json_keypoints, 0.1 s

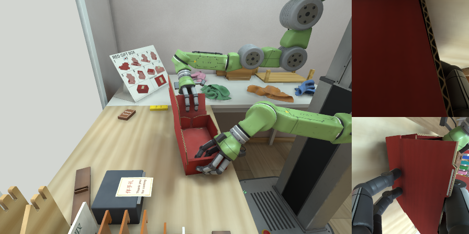R 526 -102 896, -5 74 -67, -5 67 74, 26, tips 18 -22 147, 18 20 147, -18 20 147, -18 -22 147. L 532 139 810, 71 6 -70, -9 100 0, 4, tips 18 12 145, 18 -9 142, -18 -6 144, -18 14 145. Base. Camera 662 552 1258, -9 -85 -51, -99 12 -1
{"right": {"points": [531.9, -190.1, 976.9, 526.6, -117.1, 879.1, 524.5, -86.2, 913.1], "thumb": [18.3, -21.6, 146.9], "index": [18.4, 20.4, 146.7], "middle": [-18.4, 20.5, 146.8], "ring": [-18.4, -22.1, 146.9]}, "left": {"points": [446.4, 131.7, 893.9, 530.6, 151.0, 809.7, 532.7, 126.7, 809.7], "thumb": [18.4, 11.5, 144.6], "index": [18.4, -8.9, 142.4], "middle": [-18.4, -6.5, 144.3], "ring": [-18.4, 13.7, 144.8]}, "base": [0.0, 0.0, 0.000]}

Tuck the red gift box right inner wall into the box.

{"right": {"points": [530.3, -158.5, 990.8, 525.4, -96.5, 885.8, 523.2, -62.9, 915.3], "thumb": [18.3, -19.7, 145.9], "index": [18.4, 20.7, 146.8], "middle": [-18.4, 20.8, 146.9], "ring": [-18.4, -19.1, 145.9]}, "left": {"points": [445.4, 131.5, 889.5, 529.5, 148.8, 805.1, 531.2, 128.9, 805.0], "thumb": [18.7, 2.9, 140.8], "index": [19.4, 0.1, 138.4], "middle": [-17.4, 6.6, 137.3], "ring": [-17.4, -5.8, 136.4]}}
